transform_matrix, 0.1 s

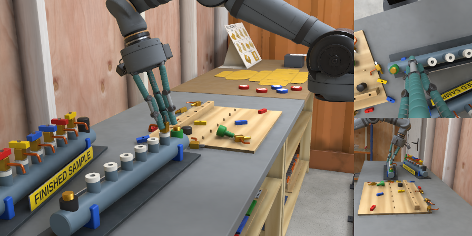R 595 -17 122, -34 2 -94, -43 88 18, 21. Base. Camera 179 859 397, 39 -88 -27, -92 -40 -2
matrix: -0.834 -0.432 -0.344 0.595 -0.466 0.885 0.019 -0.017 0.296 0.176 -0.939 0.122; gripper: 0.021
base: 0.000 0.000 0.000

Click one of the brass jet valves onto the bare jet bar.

matrix: -0.830 -0.432 -0.352 0.596 -0.467 0.884 0.016 -0.018 0.304 0.178 -0.936 0.105; gripper: 0.000
